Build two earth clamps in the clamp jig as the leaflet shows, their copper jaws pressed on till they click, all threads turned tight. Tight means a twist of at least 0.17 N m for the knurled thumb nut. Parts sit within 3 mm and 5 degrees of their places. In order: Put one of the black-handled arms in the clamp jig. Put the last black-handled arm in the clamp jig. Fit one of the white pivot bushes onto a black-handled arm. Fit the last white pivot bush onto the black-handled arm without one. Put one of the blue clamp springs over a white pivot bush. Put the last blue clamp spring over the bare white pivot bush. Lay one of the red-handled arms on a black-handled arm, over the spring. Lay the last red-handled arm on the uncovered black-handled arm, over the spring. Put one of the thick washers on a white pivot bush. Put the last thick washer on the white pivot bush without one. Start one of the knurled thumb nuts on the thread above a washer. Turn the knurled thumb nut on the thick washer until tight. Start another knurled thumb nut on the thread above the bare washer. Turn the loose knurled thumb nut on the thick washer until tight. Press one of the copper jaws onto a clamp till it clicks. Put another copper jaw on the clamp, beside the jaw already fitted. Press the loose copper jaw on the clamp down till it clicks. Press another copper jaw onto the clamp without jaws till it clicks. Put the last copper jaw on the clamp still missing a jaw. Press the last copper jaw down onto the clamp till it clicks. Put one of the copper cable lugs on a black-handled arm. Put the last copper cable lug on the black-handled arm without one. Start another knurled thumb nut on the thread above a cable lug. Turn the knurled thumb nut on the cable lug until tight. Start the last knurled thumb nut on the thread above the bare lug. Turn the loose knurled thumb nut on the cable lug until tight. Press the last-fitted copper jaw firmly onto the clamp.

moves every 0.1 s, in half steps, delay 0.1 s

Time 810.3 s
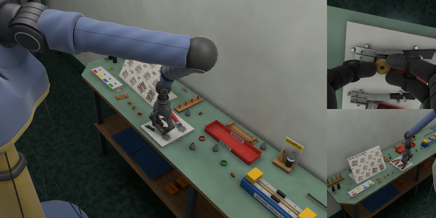C538 R504776555500600499442501582013t500481658i515517660m485517661e530620476

R496498498502594500500
R498498498500594500500
R498498500500594500500
R498498500500594500500
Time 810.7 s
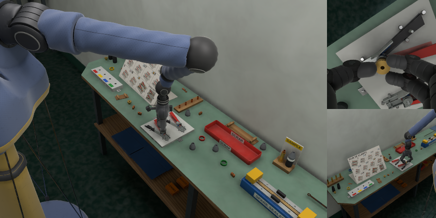C538 R503776555499600500511500599013t500481658i515517660m485517661e530620476

R496498500500594500500
R496498498500596500500
R498498498500594498500
R498498498500580498500
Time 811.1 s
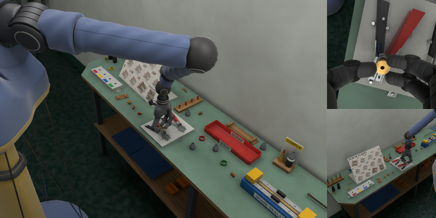C538 R503776555499600500575501567013t500481658i515517660m485517661e530620475

R498498500500560500500t500504498i500496498m500495498
R498498500500534500500t500502499i500498499m500498499
Rt500499500i500501500m500501500
Rt500498500i500502500m500502500
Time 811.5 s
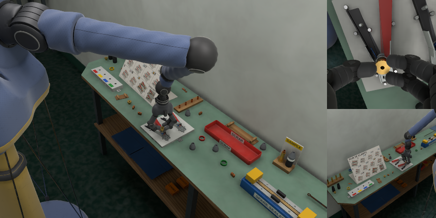C538 R503776555499600500594501534014t500481658i515517660m485517661e530620476

R498498498502496500500t500497500i500503500m500503500
R498498498500478500500
R498498498500454500500t500499500i500502500m500502500
R498496500500432500500
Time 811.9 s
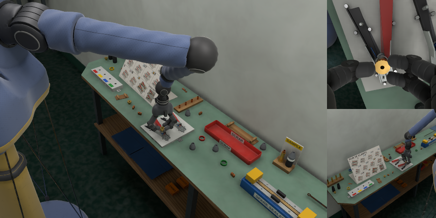C538 R503776555499600500589501545019t500478658i515519660m485520661e530620475

R498496498500414500500
R498496498500408500500
R498496498500406500500m500499499
R498496498500406500500
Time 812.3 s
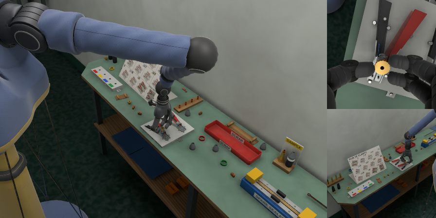C538 R503776555499600500543500590020t500478658i515520660m485521661e530620475

R498498498500406500500
R498498500500406500500
R498496500500404500500
R498496498500406500500
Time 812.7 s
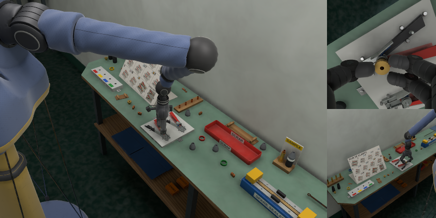C538 R503776555499600500472500596019t500478658i515520660m485520660e530620475

R498498498500406500500
R498498500500406500500
R498496500500406500500
R498496498500406498500
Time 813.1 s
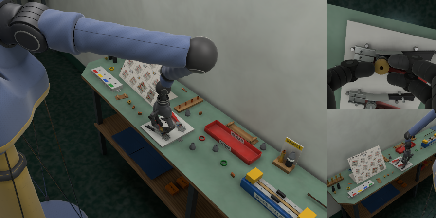C538 R503776555500600500415500553019t500478658i515520660m485520660e530620476

R498496498500406498500
R498498500500406500500
R498498500500406500500
R498496500500406500500
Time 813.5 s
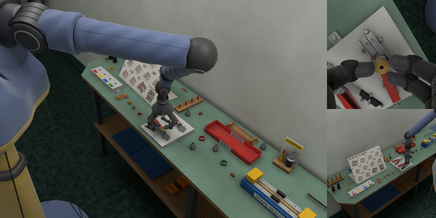C538 R504776555500600500401500483019t500478658i515520660m485520660e530620475

R496496500500406500500
R496496500500406500500
R496498498500406500500
R498498498500406500500
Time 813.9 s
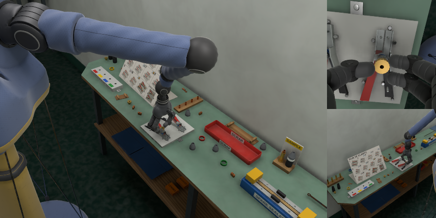C538 R503776555500600500431500428019t500478658i515520660m485520660e530620475

R498496500500406500500
R496496500500406500500
R496496498500406500500
R496496498500406500500
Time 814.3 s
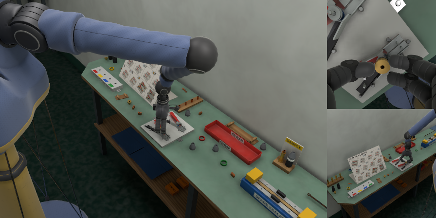C538 R503776555500600500506500400019t500478658i515520660m485520660e530620475

R498496498500406500500
R498498498500406500500
R498498498500406500500
R496496498500406500500
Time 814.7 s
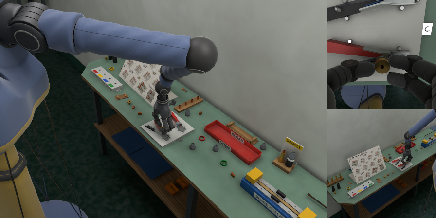C538 R503776555500600500571500429019t500478658i515520660m485520660e530620475

R496496498500408500500t500504500i500495499m500496500
R498496498500422500500t500505500m500495500
R498496498500442500500i500495500
R498498498500468500500t500499500i500501500m500495500
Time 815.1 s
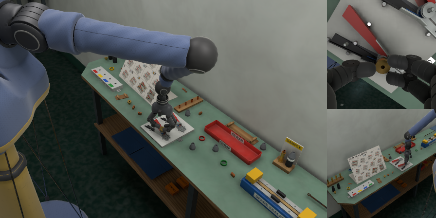C538 R503776555500600500599500485014t500481659i515517660m485517660e530620475

Rm500495500
Rm500494500
Rm500494499
Rm500494499
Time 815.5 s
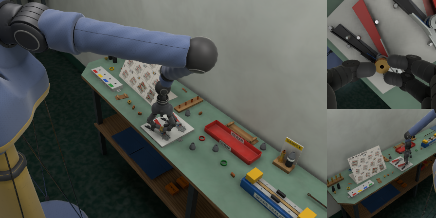C538 R503776555500600500600500494014t500480658i515518660m485513661e530620475

Rm500493499
Rt500502499i500499499m500497498
R496498500502504500500t500504499i500497499m500497497
R496498500502522500500m500497497
R498496500500546500500m500496497
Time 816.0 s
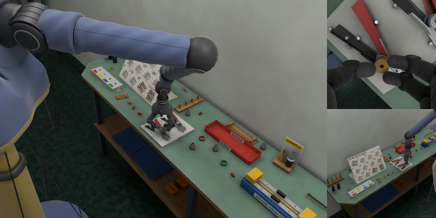C538 R503776555499600500599501487013t500480658i515518660m485513661e530619475

R498496500500570500500t500504499i500497499m500495497
R498498500500588498500t500504498
R498498500500594498500t500505498i500496498m500494497
R498498500500594500500
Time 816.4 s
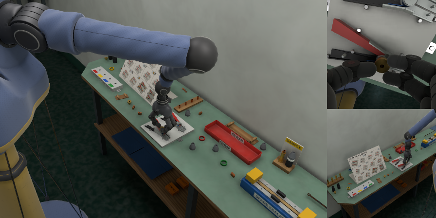C538 R503776555500600500573500432012t500481658i515518660m485513661e530620475

R498498498500596500500i500495498
R498498498500596500500t500506497m500493496
R498498500500594500500
R498498500500594500500
